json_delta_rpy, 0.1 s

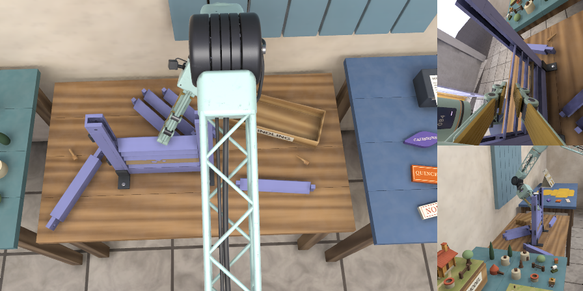R 742 34 250, -52 60 -61, 69 -13 -71, 20. Camera 215 -14 1428, 36 -8 -93, -22 -98 0

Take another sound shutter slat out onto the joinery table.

{"arm": {"position": {"x": -0.2, "y": 0.8, "z": 0.3}, "rotation": {"roll": -0.1, "pitch": 0.1, "yaw": 0.1}, "grip": 0.00}}
